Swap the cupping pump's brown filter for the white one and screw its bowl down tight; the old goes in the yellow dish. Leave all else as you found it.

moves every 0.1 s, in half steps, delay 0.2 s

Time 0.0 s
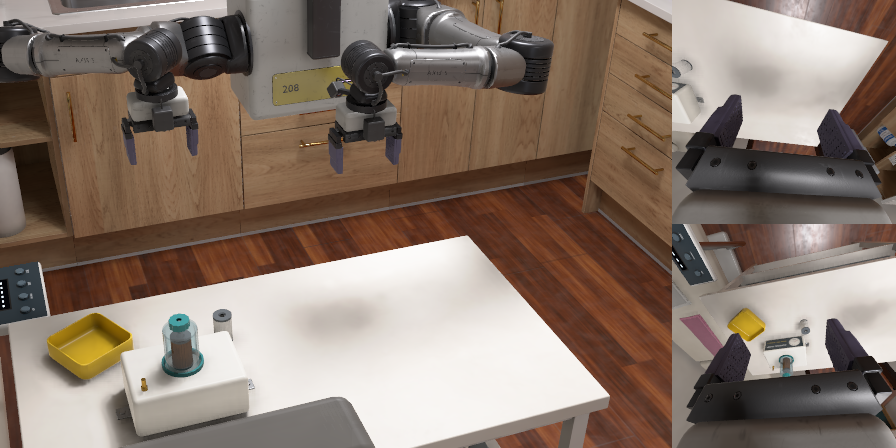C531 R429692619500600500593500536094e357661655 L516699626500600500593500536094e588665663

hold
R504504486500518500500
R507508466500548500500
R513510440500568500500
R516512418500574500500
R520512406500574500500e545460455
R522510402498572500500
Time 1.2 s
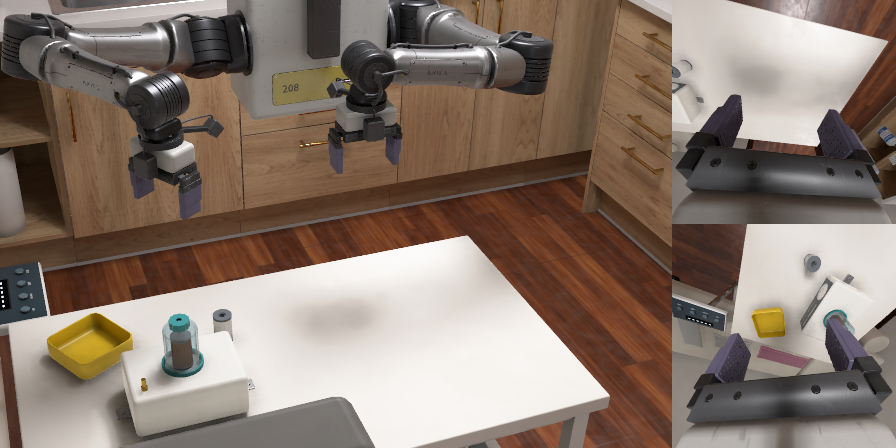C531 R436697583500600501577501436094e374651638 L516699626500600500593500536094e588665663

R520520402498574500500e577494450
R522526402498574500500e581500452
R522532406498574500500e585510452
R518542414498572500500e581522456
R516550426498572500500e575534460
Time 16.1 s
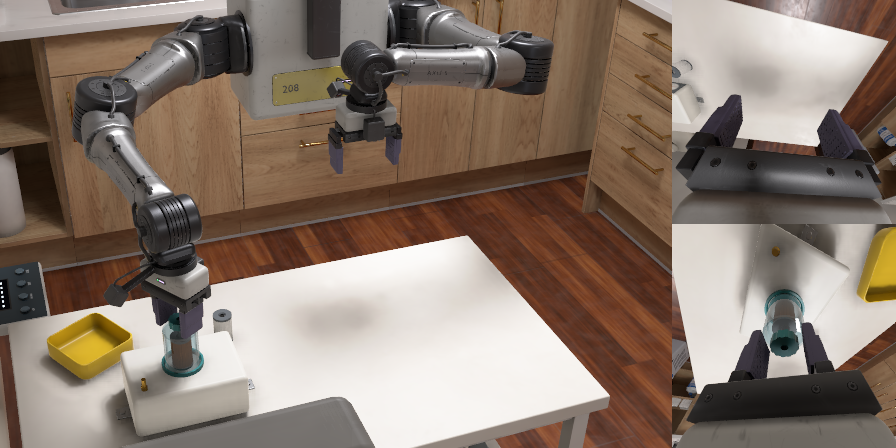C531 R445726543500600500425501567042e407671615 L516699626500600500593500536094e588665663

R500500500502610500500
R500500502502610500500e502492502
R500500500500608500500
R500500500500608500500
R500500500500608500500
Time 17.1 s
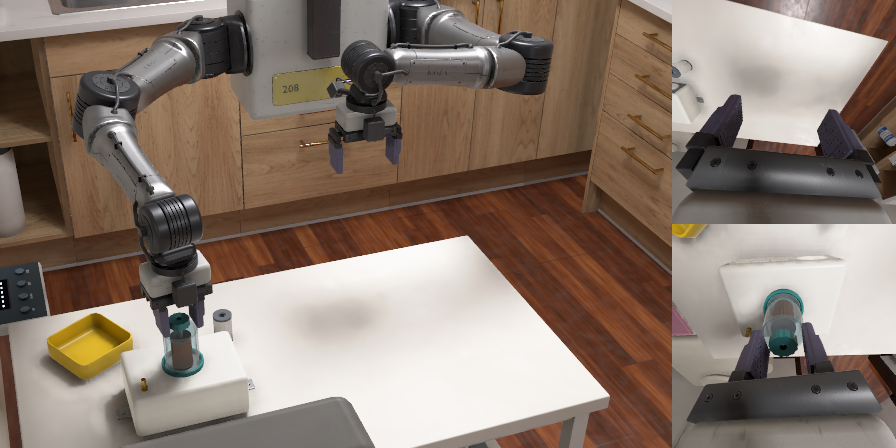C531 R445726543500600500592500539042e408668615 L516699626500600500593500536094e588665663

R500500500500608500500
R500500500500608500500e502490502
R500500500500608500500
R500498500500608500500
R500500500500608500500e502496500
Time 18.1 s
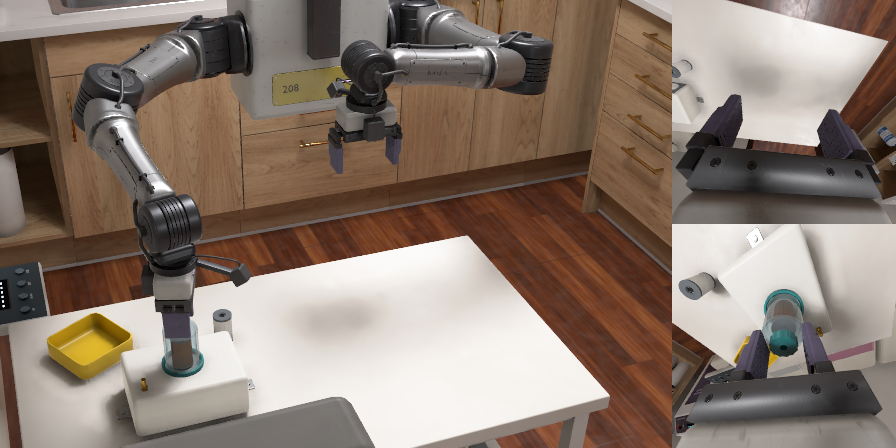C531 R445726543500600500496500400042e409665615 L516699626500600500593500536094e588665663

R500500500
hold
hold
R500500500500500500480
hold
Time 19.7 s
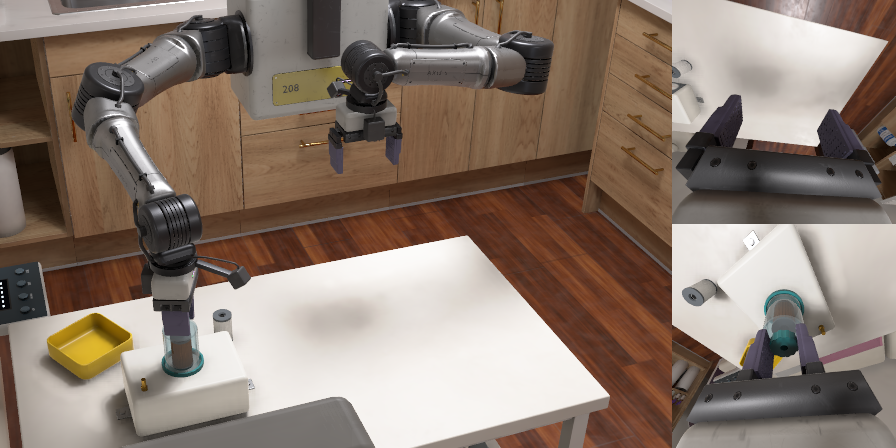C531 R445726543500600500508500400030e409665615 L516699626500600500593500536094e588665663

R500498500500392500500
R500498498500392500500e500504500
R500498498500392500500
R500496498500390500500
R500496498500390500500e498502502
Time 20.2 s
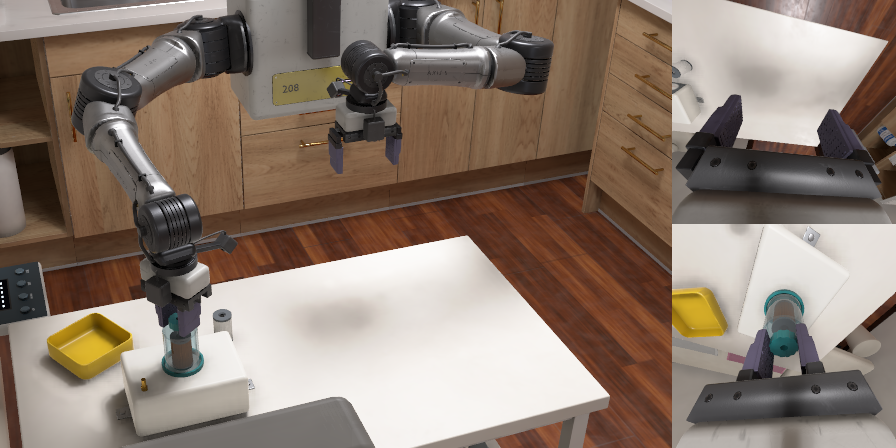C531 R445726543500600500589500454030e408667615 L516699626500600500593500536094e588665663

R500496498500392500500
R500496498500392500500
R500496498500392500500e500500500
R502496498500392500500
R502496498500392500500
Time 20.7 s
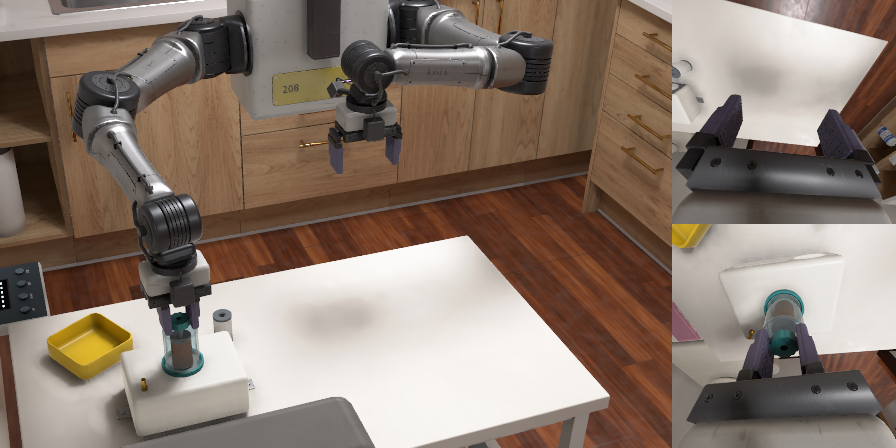C531 R445726543500600500586500551030e408668615 L516699626500600500593500536094e588665663

R502496498500390500500
R502496500500390500500e500498500
R502494500500392500500
R502494500500392500500
R502494500500390500500
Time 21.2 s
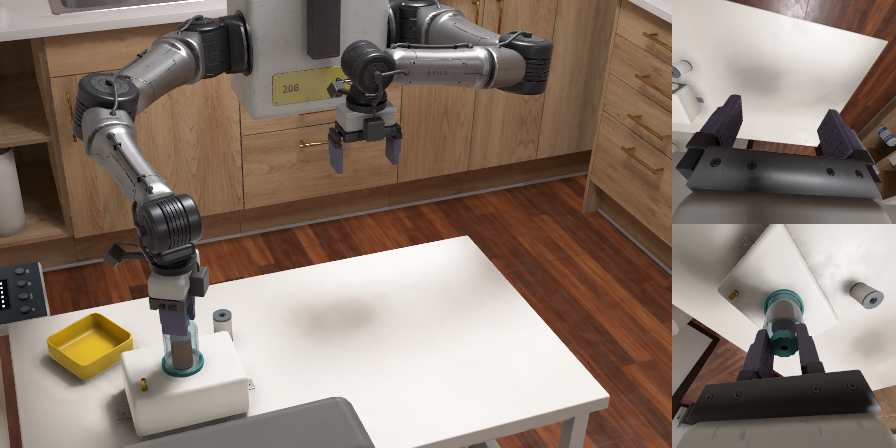C531 R445726543500600500503500600030e407669615 L516699626500600500593500536094e588665663

R502494500500390500500e498498502
R502494500500390500500
R502494500500392500500
R502494500500392498500
R502494500500398498500e498500500
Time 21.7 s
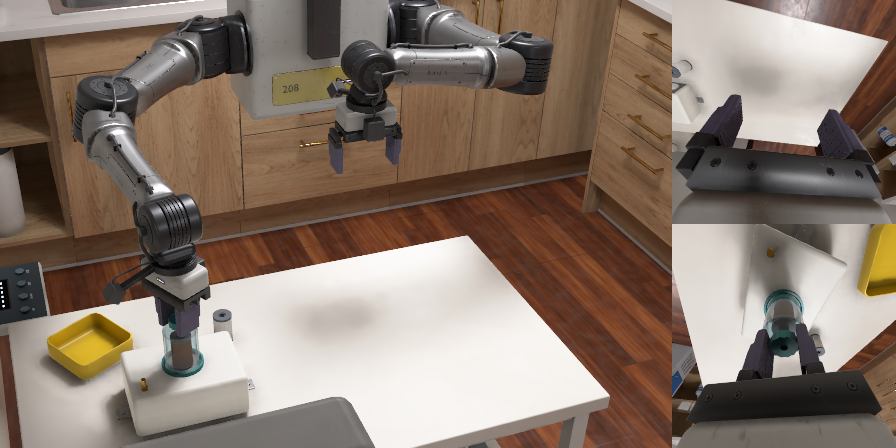C531 R445726543500600500417500556030e407670615 L516699626500600500593500536094e588665663

R502494500500436500500
R502494500500476500500
hold
hold
R500500500500500500500
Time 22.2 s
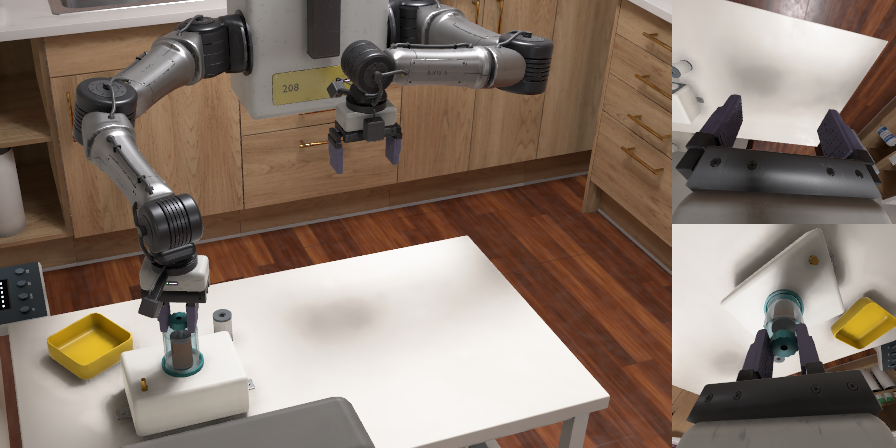C531 R445725543500600500400500500030e407671615 L516699626500600500593500536094e588665663

hold
hold
hold
R500500500500500500512
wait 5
R500500500500504500500
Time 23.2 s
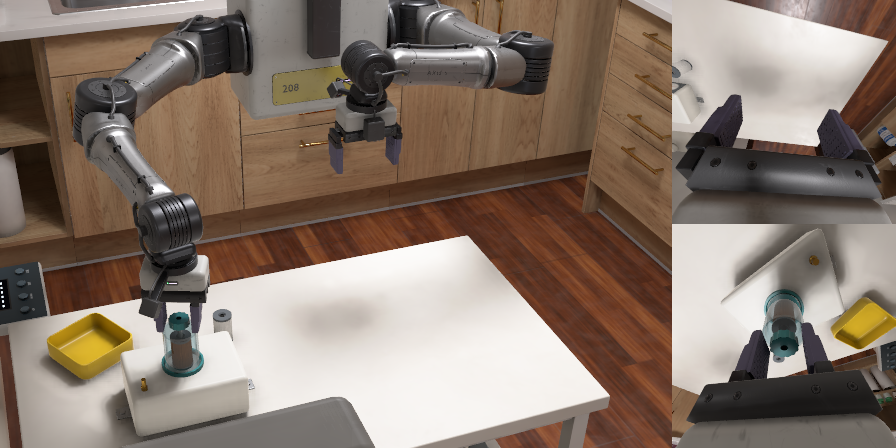C531 R445725543500600500400500500042e407671615 L516699626500600500593500536094e588665663

R500498500500538500500
R500494500500580498500
R500496500500602498500e498492502
R500498500500608500500
R502500500500608500500
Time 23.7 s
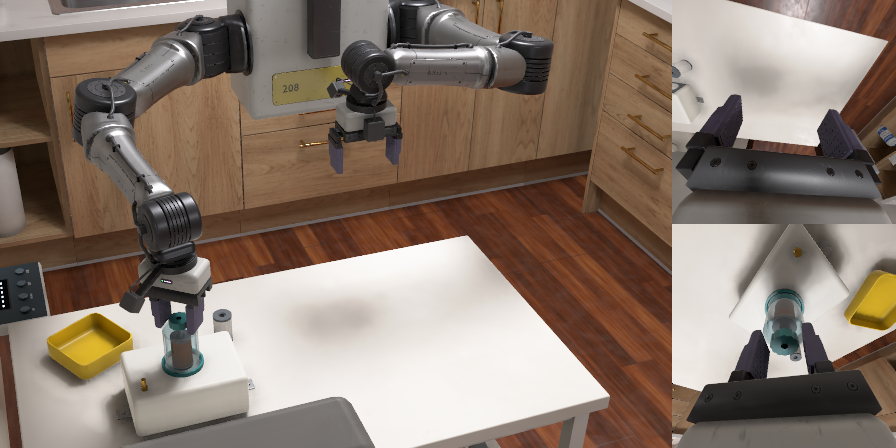C531 R445725543501600500408501538042e407671615 L516699626500600500593500536094e588665663

R500500500500608500500
R498500500500608500500e502496498
R500500500500608500500
R502500500500608500500e504494498
R500502500500610500500
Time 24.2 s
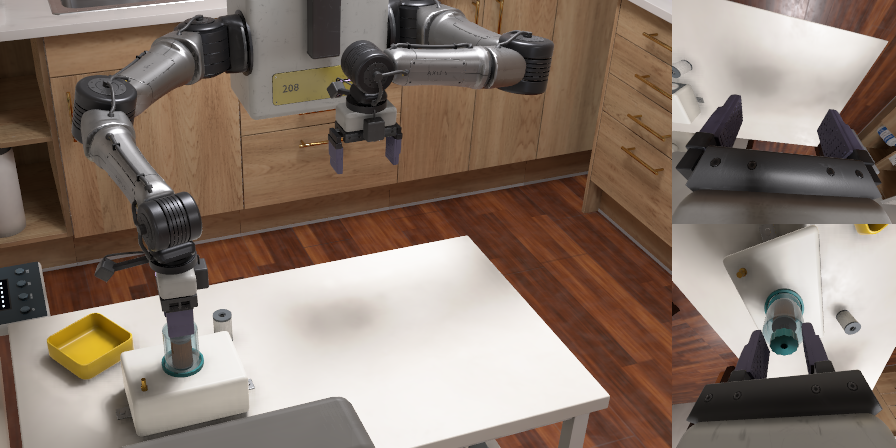C531 R445725543500600500482500598042e407670615 L516699626500600500593500536094e588665663

R500500500500608500500e502494500
R500500500500608500500
R500500500500608500500e504490500
R498502500500608498500
R500500500500608498500
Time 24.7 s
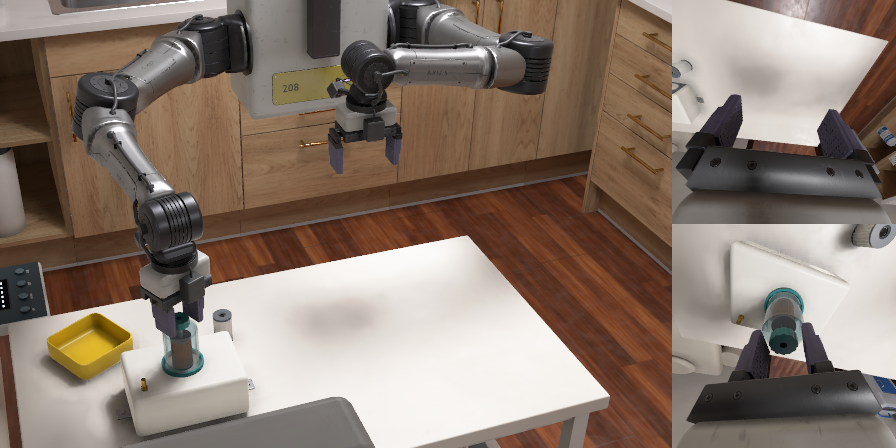C531 R445725543500600500574501568042e407669615 L516699626500600500593500536094e588665663

R500500500500610500500
R500500500500610500500e504492498
R500500500500608500500
R500500500500608500500
R500502502500608500500e502492500
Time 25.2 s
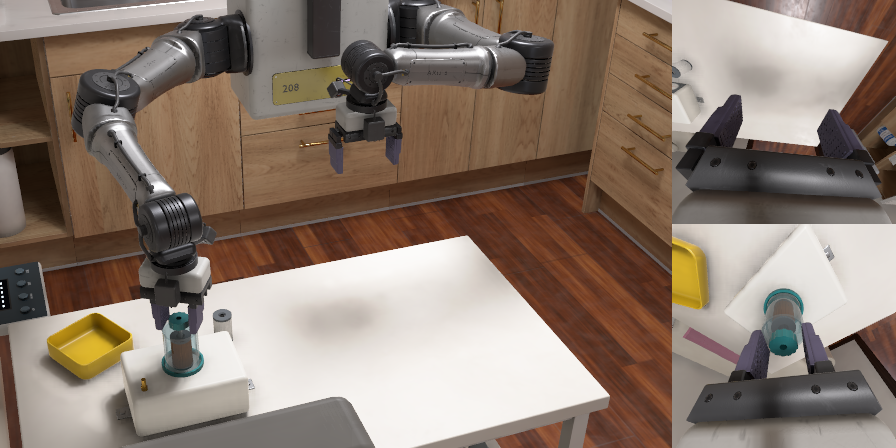C531 R445725543500600500596500474042e408668615 L516699626500600500593500536094e588665663

R500500502500608500500
R500498500500608500500
R500500498500610498500e502492502
R500502500500610498500
R500500500500608500500
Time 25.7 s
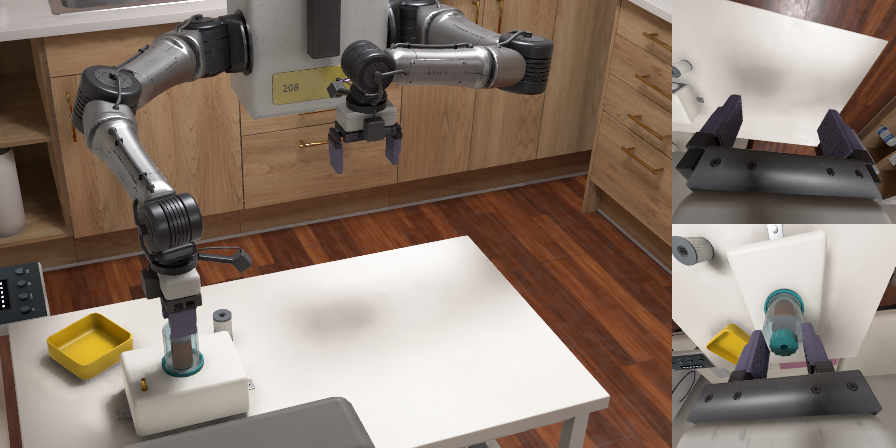C531 R445725543500600500530500404042e408666615 L516699626500600500593500536094e588665663

R500500500500606500500
R500500500500572500500
R500500500500530500500
hold
hold
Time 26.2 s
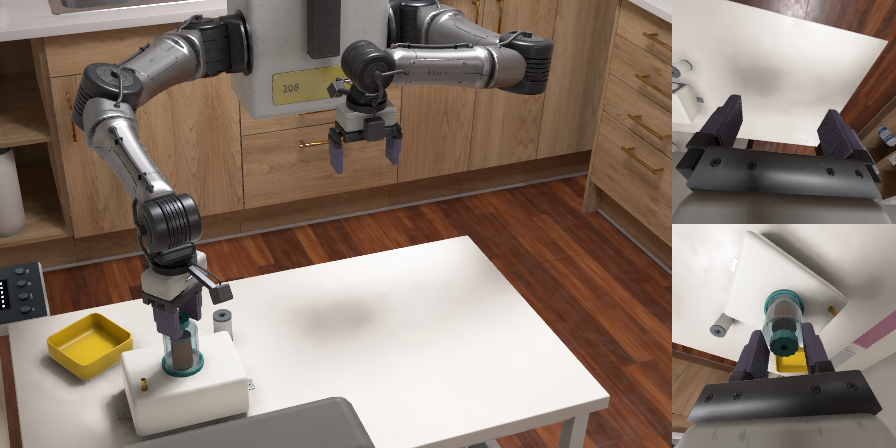C531 R445725543500600500450500414042e409665615 L516699626500600500593500536094e588665663

R500500500500498500480
hold
hold
hold
hold
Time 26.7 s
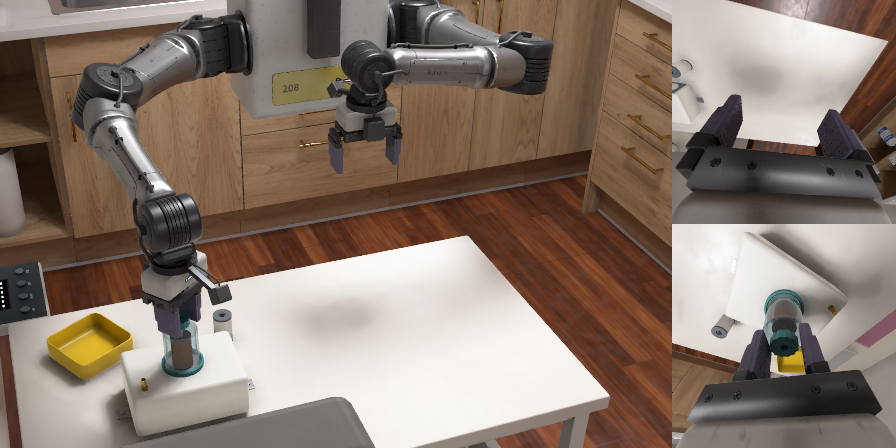C531 R445725543500600500450500414033e409665615 L516699626500600500593500536094e588665663

hold
R500500500500498500500
R500500500500464500500e502496500
R500500500500422502500
R500500500500398502500
R500500500500392500500e498506500
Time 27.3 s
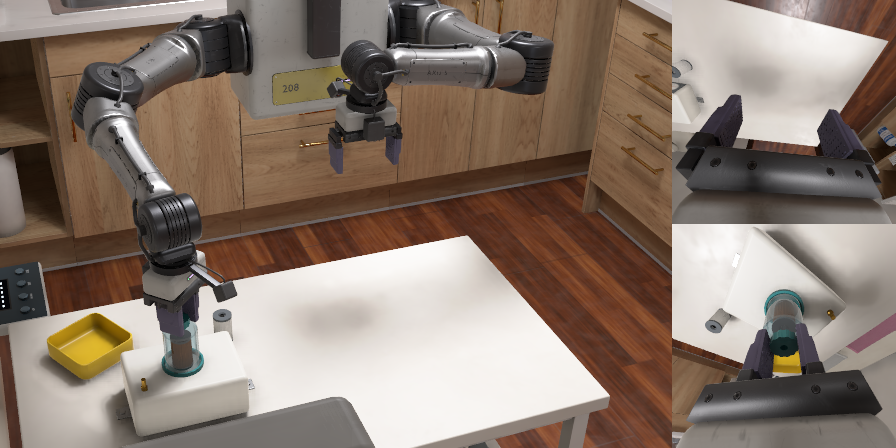C531 R445725543500600500466500406030e409665615 L516699626500600500593500536094e588665663

R500500500500392500500
R500498500500392500500
R500498500500392500500e498504500
R500498498500390500500
R500498498500390500500
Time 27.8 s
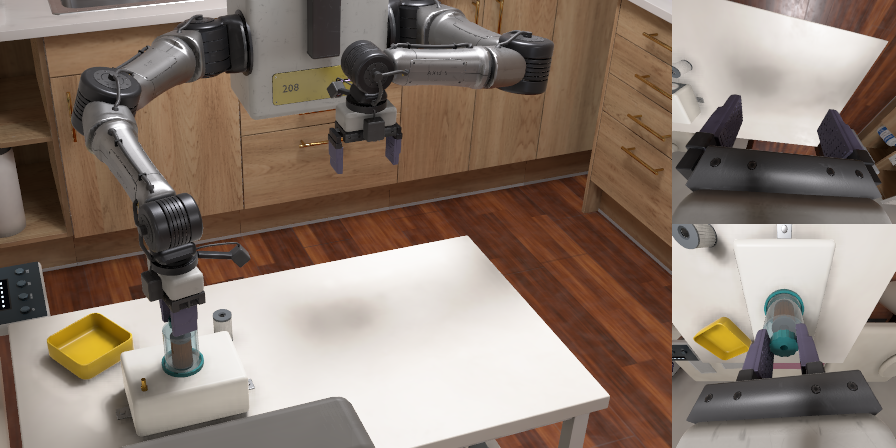C531 R445725543500600500560500420030e408667615 L516699626500600500593500536094e588665663

R500498498500392500500e498502502
R500498498500392500500
R500498498500392500500
R500498498500392500500e500502500
R502498498500392500500
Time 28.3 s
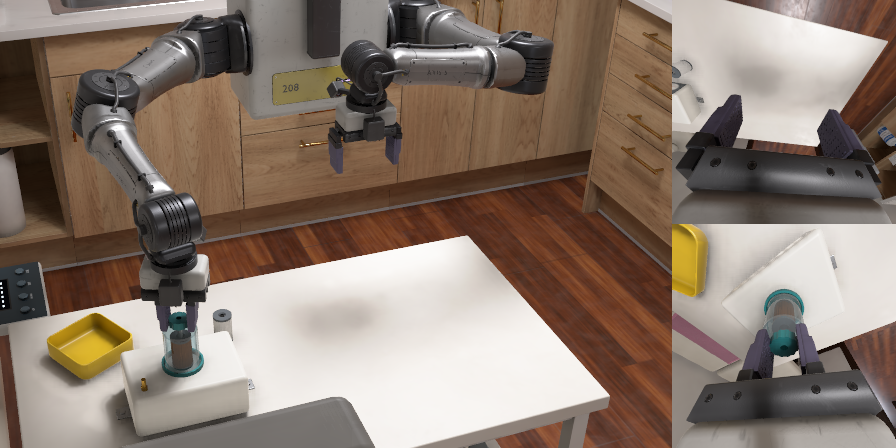C531 R445725543500600500600500509030e408668615 L516699626500600500593500536094e588665663

R502496498500390500500
R502496498500390500500e500500502
R502496498500390500500
R502496498500390500500
R502496498500392500500
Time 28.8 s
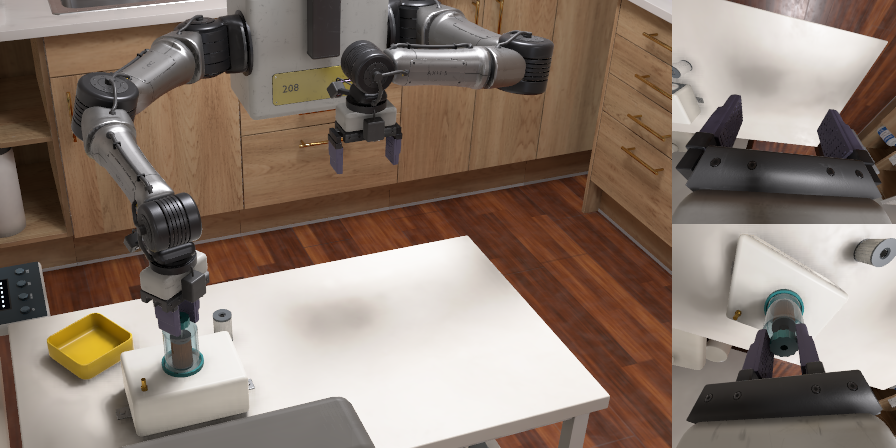C531 R445725543500600500546500589030e407669615 L516699626500600500593500536094e588665663

R502496500500392500490e500498500
R502496500500392500500
R502496500500390500500
R502494500500390500500
R502494500500392500500e500498500
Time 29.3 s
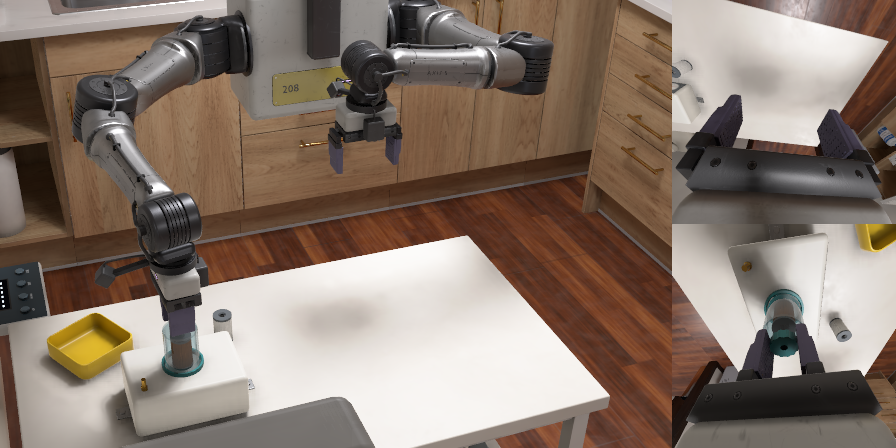C531 R445725543500600500449500586030e407670615 L516699626500600500593500536094e588665663

R502494500500392500500
R502494500500394500500
R502494500500426500500
R500494500500470500500
hold
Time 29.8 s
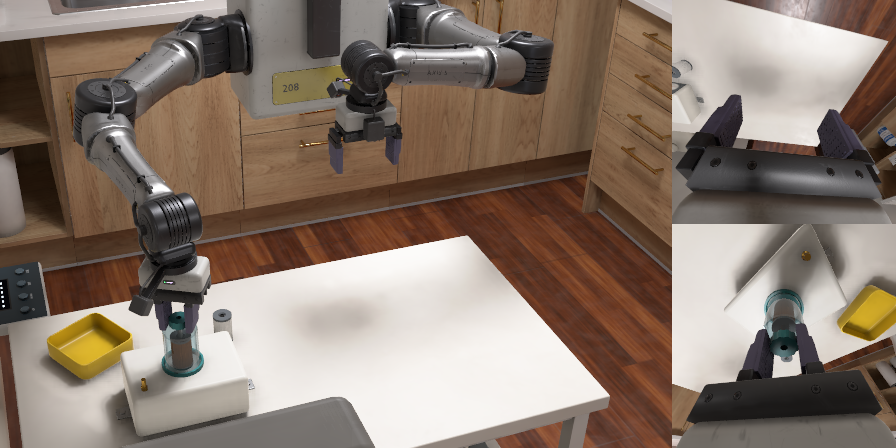C531 R445725543500600500400500507030e407671615 L516699626500600500593500536094e588665663

hold
R500500500500500500500
hold
hold
hold
R500500500500500500512
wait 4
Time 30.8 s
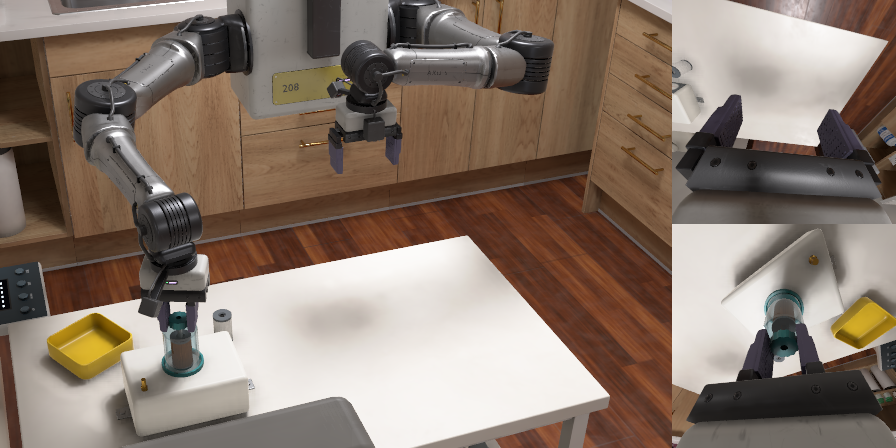C531 R445725543500600500400500500030e407672615 L516699626500600500593500536094e588665663

hold
R500498500500510500500
R500496500500550500500
R500496500500588500500
R500498500500606500500e500492502
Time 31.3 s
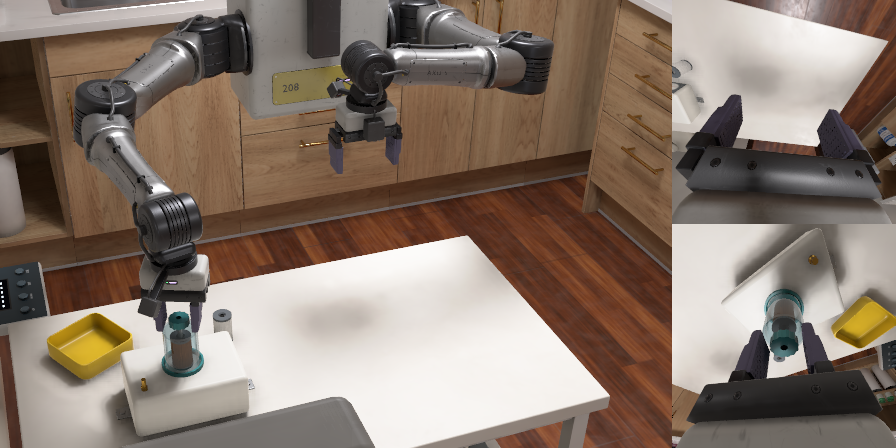C531 R445725543500600500400500503042e407672615 L516699626500600500593500536094e588665663

R500500500500608500500
R500500500500608500500
R500502502500608500500
R500502502500608500500e498494502
R500500500500610500500
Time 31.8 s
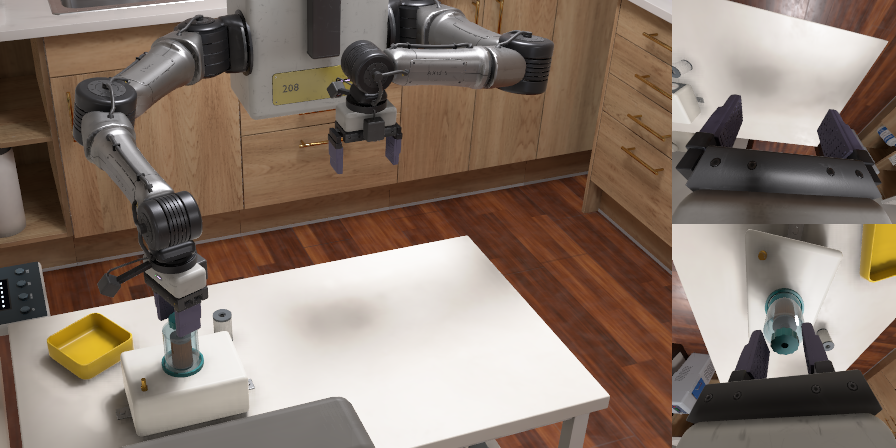C531 R445724543500600500442500581042e407671615 L516699626500600500593500536094e588665663

R500500498500608500500
R500502500500608500500e502494500
R500500500500610500500
R500498500500608500500
R500500500500608500500
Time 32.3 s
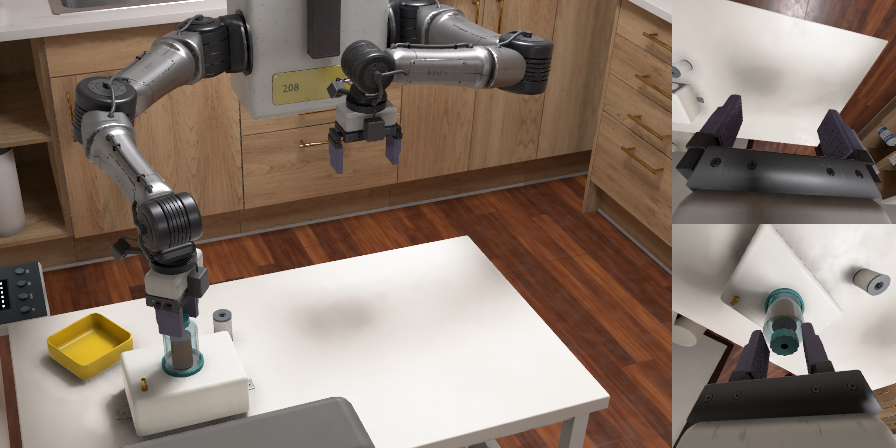C531 R445725543500600500538500593042e407670615 L516699626500600500593500536094e588665663

R500502500500608500500e500494502
R500500500500608500500
R500498500500610500500
R500502500500610500500e502494500
R500502500500608500500
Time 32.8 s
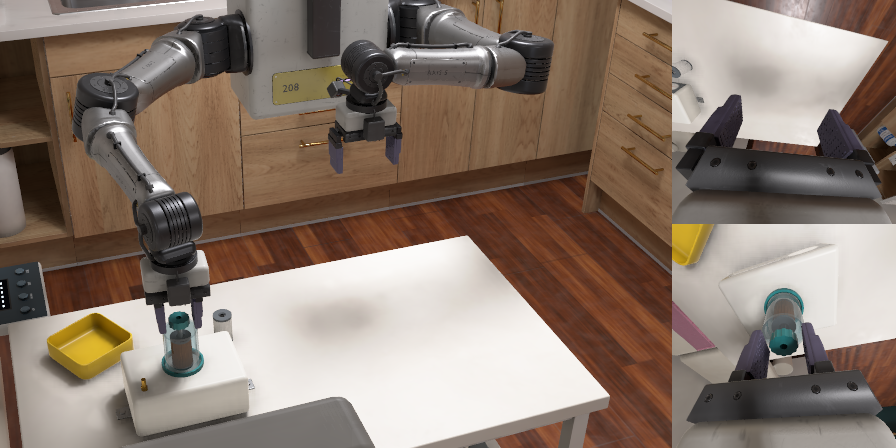C531 R445725543500600500598500518042e407669615 L516699626500600500593500536094e588665663

R500500500500608500500
R500500500500608500500e500496502
R500500500500608500500
R500500500498608500500
R500500500498608500500e500492500
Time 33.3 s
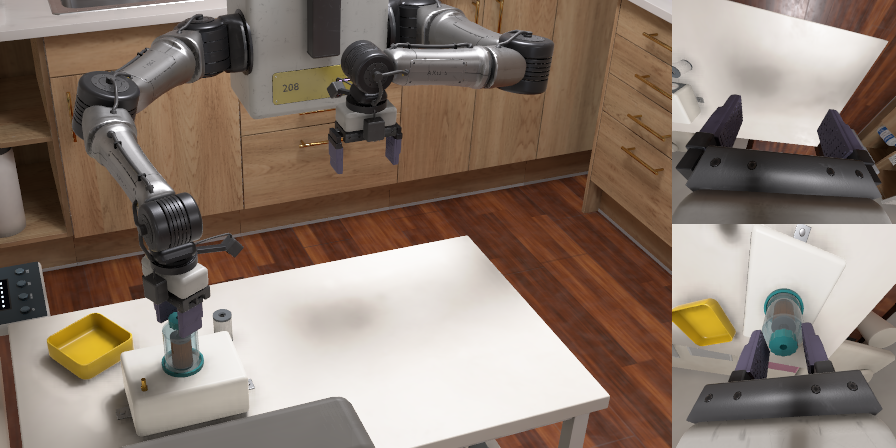C531 R445725543500600500568500426042e408668615 L516699626500600500593500536094e588665663

R498500500500608500500
R500500500500608500500
R500502500500600500500e504490500
R500500500500560500500
hold
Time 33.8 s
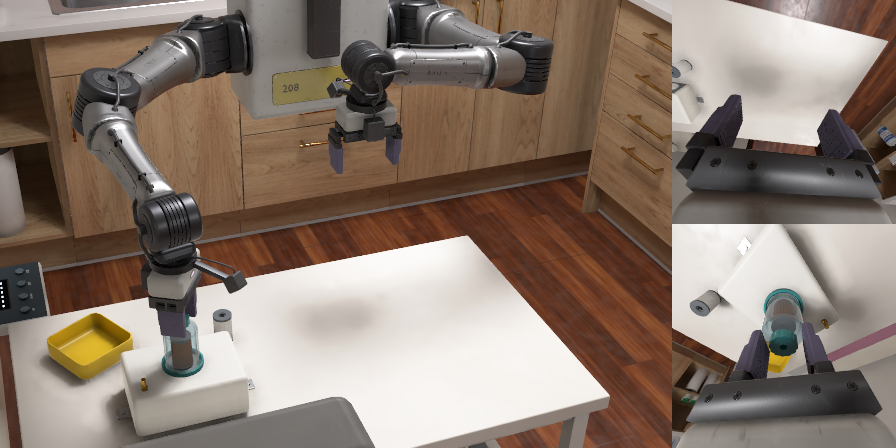C531 R445725543500600500474500403042e408667615 L516699626500600500593500536094e588665663

R500500500500502500500
hold
hold
R500500500500500500480
hold
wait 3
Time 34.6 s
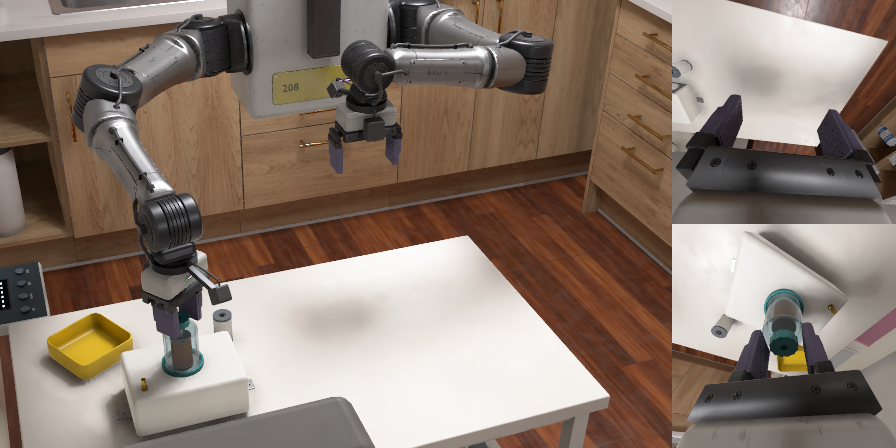C531 R445725543500600500449500414042e409666615 L516699626500600500593500536094e588665663

hold
hold
hold
R500500500500490500500
R500500500500450500500
R500500500500412500500
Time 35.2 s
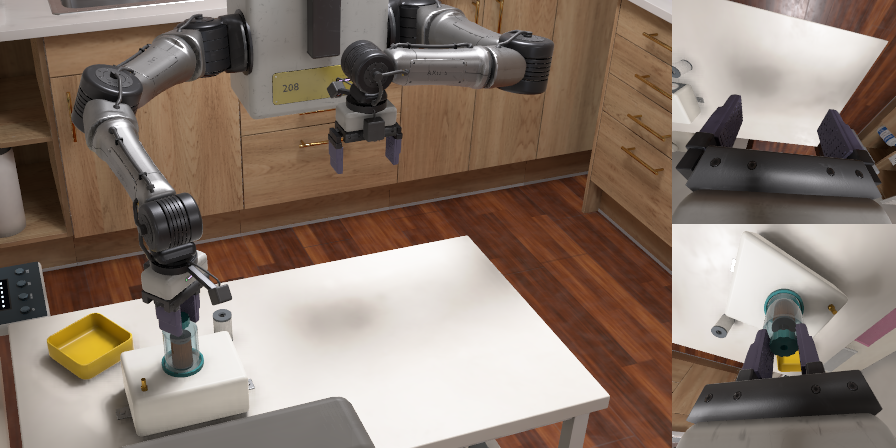C531 R445725543500600500449500414030e409666615 L516699626500600500593500536094e588665663

R500500500500396500500
R500500500500392500500e498504500
R500500500500390500500
R500498500500392500500
R500498500500392500500e498504500
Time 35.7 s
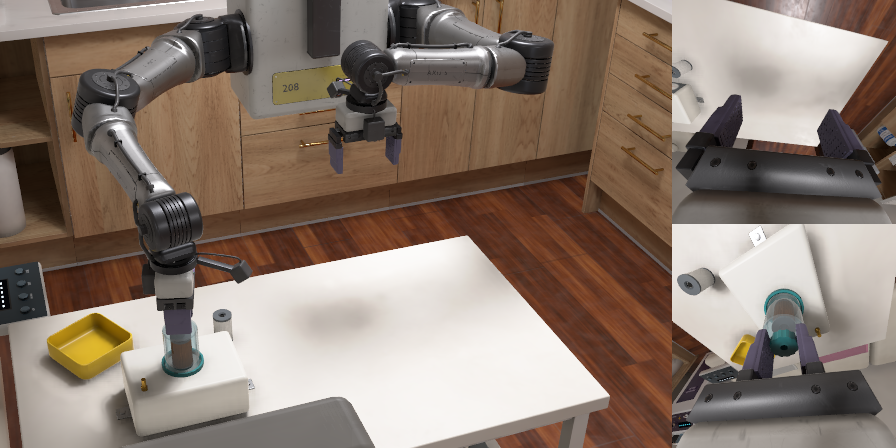C531 R445725543500600500521500402030e408667615 L516699626500600500593500536094e588665663

R500498498500392500500
R500498498500392500500
R500498498500390500500e500502500
R500498498500390500500
R500498498500392500500
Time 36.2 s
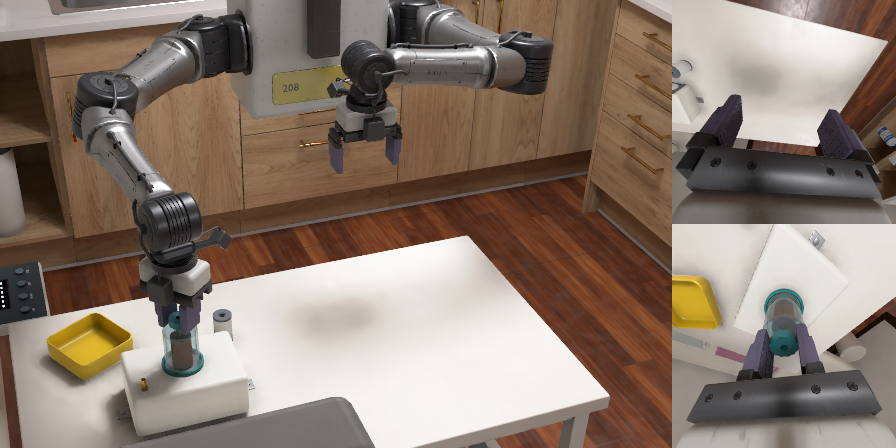C531 R445725543500600500594500465030e407669615 L516699626500600500593500536094e588665663

R500498498500392500500e502498500
R500498498500392500500
R500498498500390500500
R500496498500390500500
R502496498500392500500e502500500
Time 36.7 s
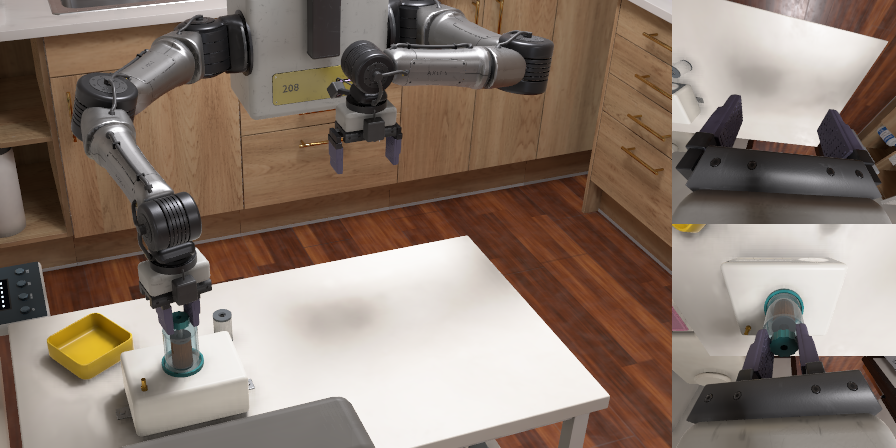C531 R445725543500600500580500561030e407669615 L516699626500600500593500536094e588665663

R502496500500392500500
R502496500498390500500
R502496500500390500500
R502496500500392500500e500496502
R502496500498392500500
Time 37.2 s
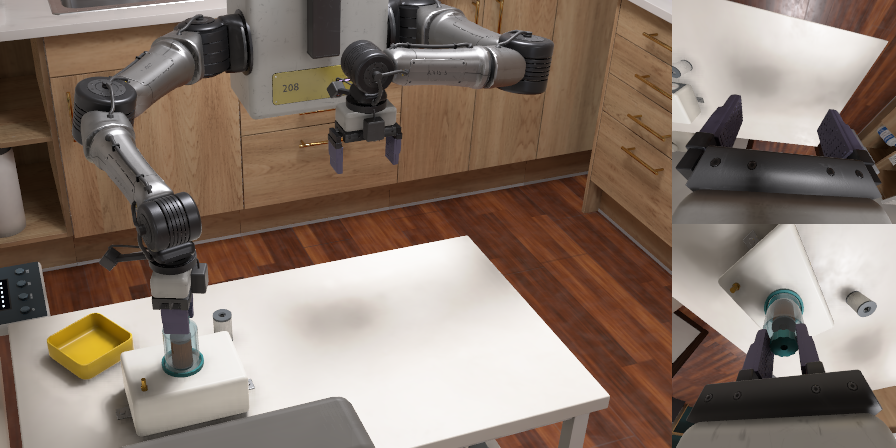C531 R445725543500600500491500600030e407671615 L516699626500600500593500536094e588665663

R500498500500392500500
R500500500500390500500
R500500500500390500500e500502500
R500500500500402500500
R500500500500442500500
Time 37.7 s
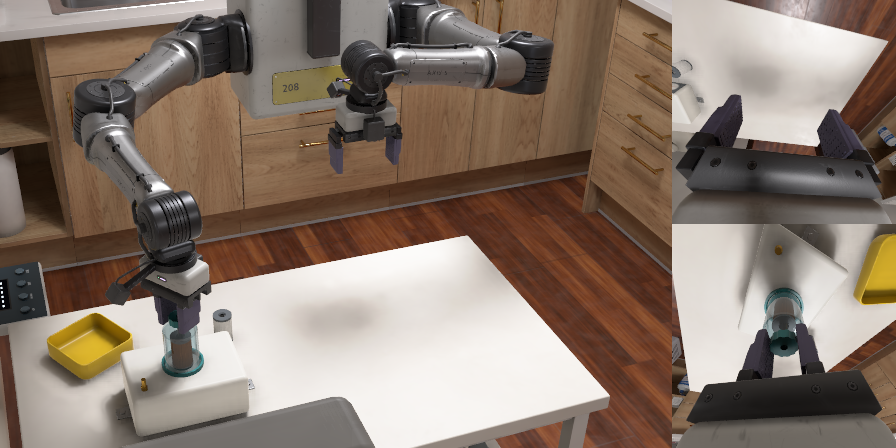C531 R445724543500600500411500546030e407672615 L516699626500600500593500536094e588665663

R500500500500480500500
hold
R500500500500500500500
R500496500
R500484500
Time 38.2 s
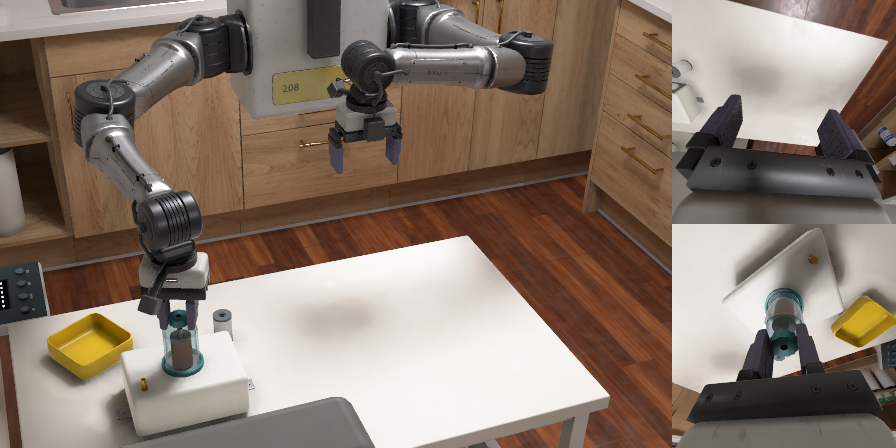C531 R445724543500600500400500501030e407672615 L516699626500600500593500536094e588665663

R498470502500502500500
R496458514500508500500
R493454532500514500500e464468515
R485464560500518500500
R478478585500518500500
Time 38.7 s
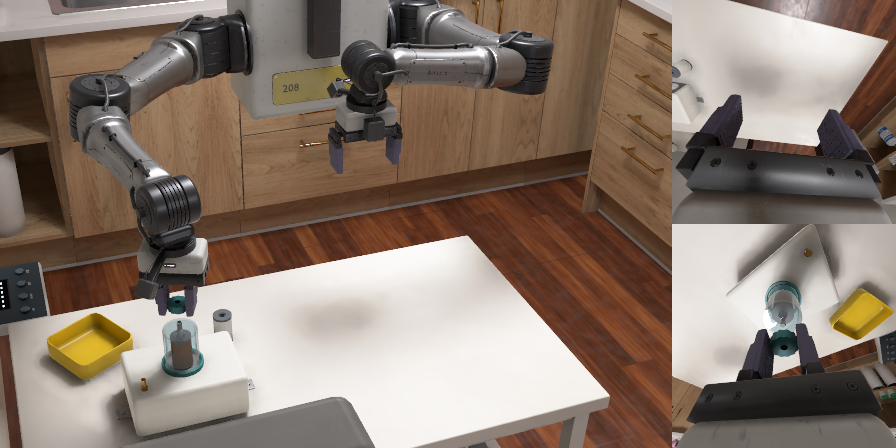C531 R444717545500600500400500505030e405670616 L516699626500600500593500536094e588665663

R474498599502516500500
R476516603502516500500
R476536601502518500500
R478552594502518500500e433520547
R480570584502518500500e447518541
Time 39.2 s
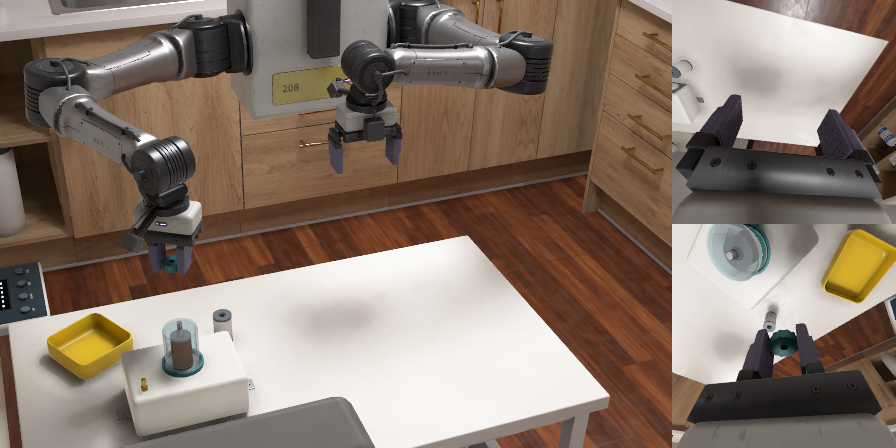C531 R439716569500600499402500521030e384667626 L516699626500600500593500536094e588665663

R484582572500518500500
R485590560500518500500
R489596548502518498500
R493602532502518498500
R494598520500516500500
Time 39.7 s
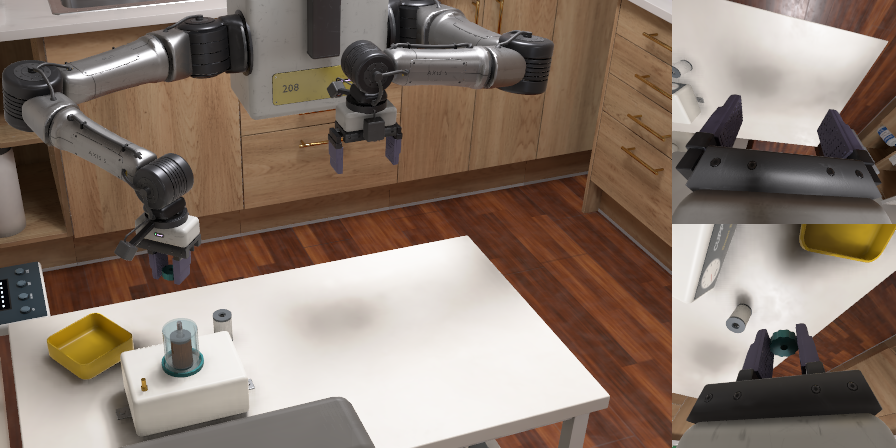C531 R434736589500600500407500537030e371673636 L516699626500600500593500536094e588665663

R498582512500516500500
R498558506500516500500
R498528500
hold
hold
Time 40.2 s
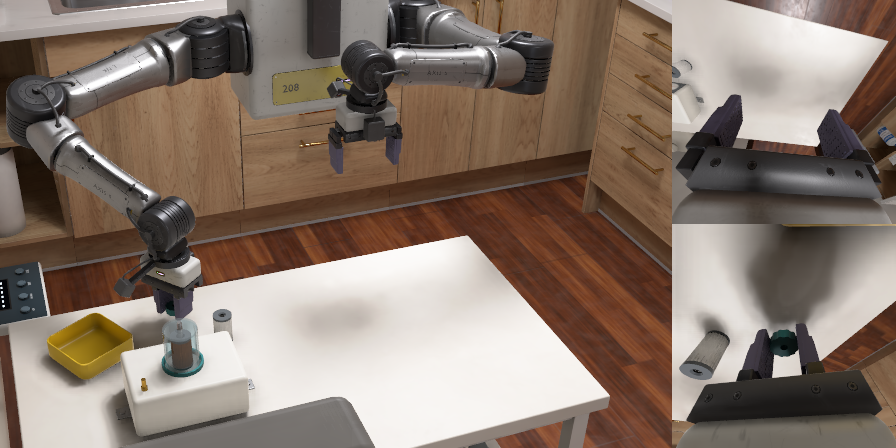C531 R433757593500600500414500550030e371681636 L516699626500600500593500536094e588665663

R500500500
hold
R500504500e504494496
R500514500
R502524498
R500526500
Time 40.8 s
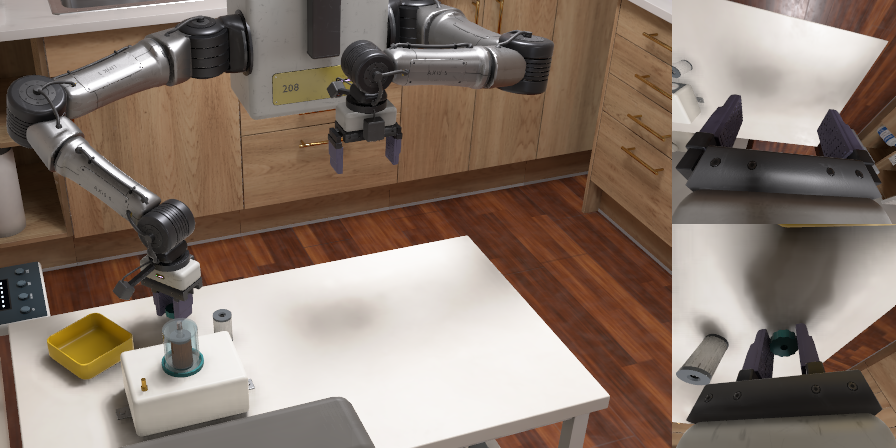C531 R433758593500600500414500550030e371681636 L516699626500600500593500536094e588665663

R500518500
R498508500498502500500
hold
R500502502500500500500
hold
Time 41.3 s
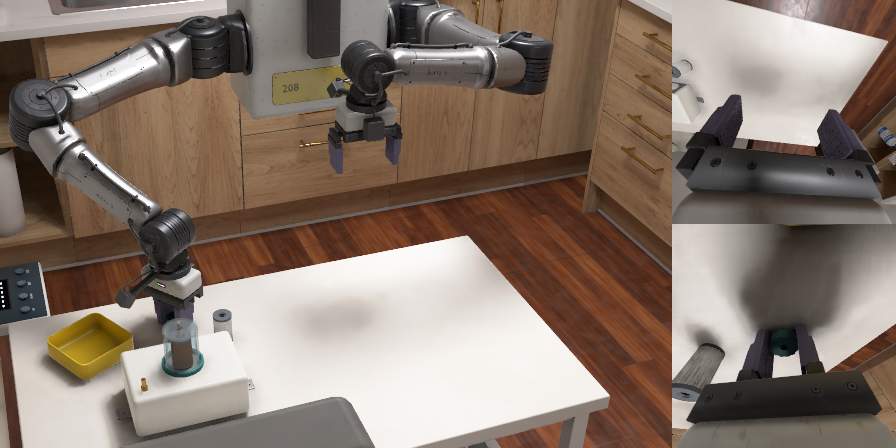C531 R433762592500600500414500551030e372682635 L516699626500600500593500536094e588665663

R500502502500500500540
hold
hold
hold
hold
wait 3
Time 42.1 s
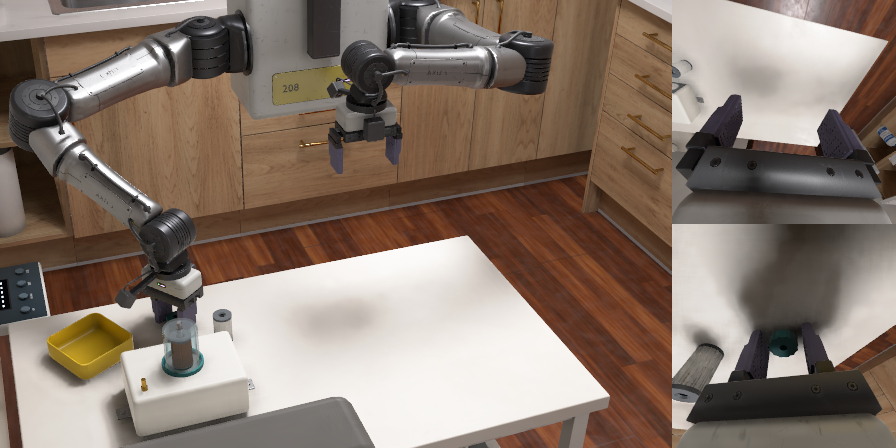C531 R433763593500600500414500551047e372682635 L516699626500600500593500536094e588665663

hold
hold
R500496498
R500476500
R500452500500498500500
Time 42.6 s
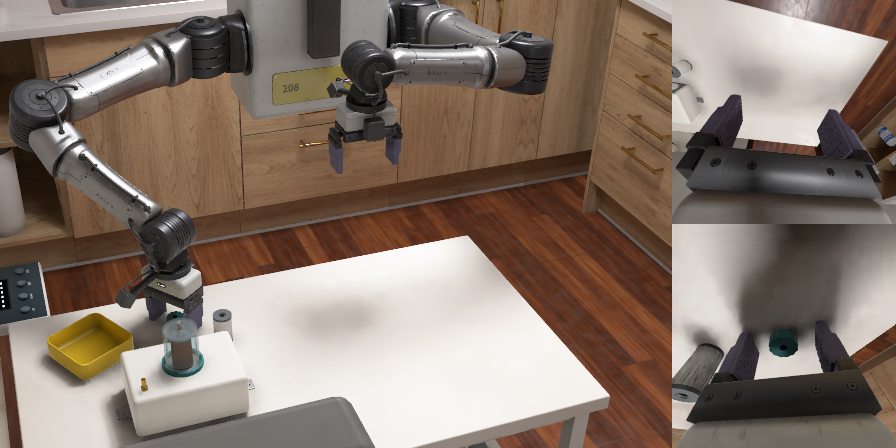C531 R433763593500600500414500551070e372682635 L516699626500600500593500536094e588665663

R500428496500492500500
R502410490500484500500
R504404484502480500500
R507406476502480500500e506468496
R509410464500480500500e514466488
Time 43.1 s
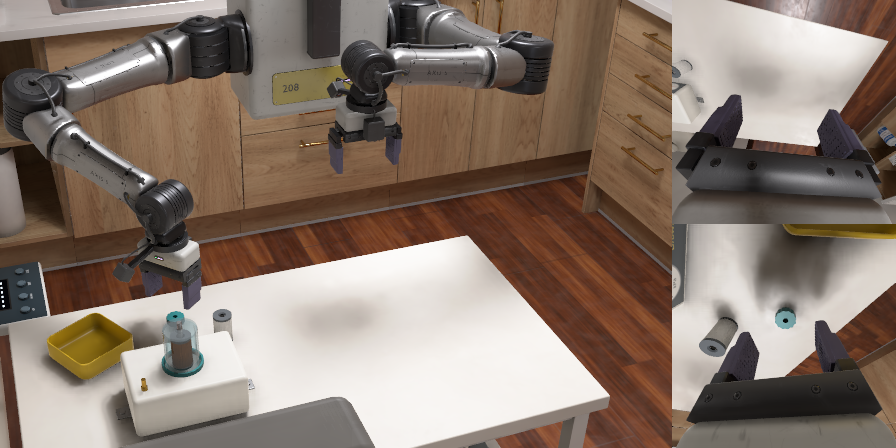C531 R433745591500600499410500544070e370678638 L516699626500600500593500536094e588665663

R511414452500480500500
R515424440500480500500
R518434430500480500500
R520446420500480502500
R522456411500480500500
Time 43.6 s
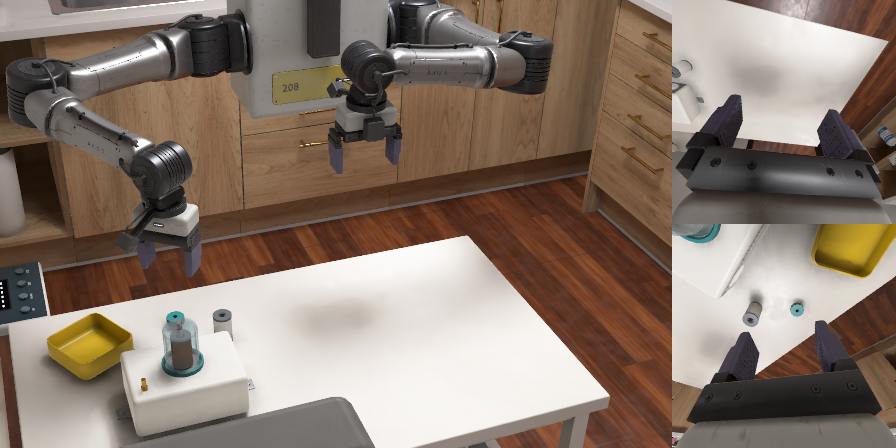C531 R436723579500600500403500526070e374670634 L516699626500600500593500536094e588665663

R522472407498480500500e571484454
R522488407498482500500e577486456
R522502407498482500500
R520516416500480500500
R515530438500480502500
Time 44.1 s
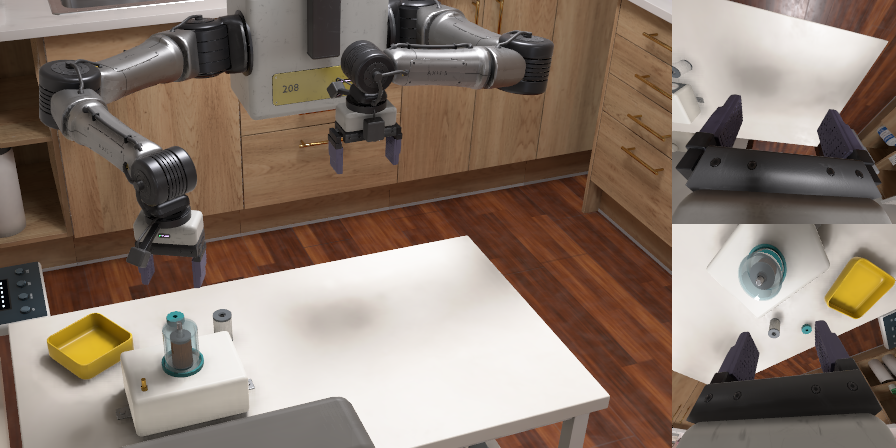C531 R442714555501600500400501508070e391666622 L516699626500600500593500536094e588665663

R507540462498482502500
R502556484
R500566496
R500566500
R500556500
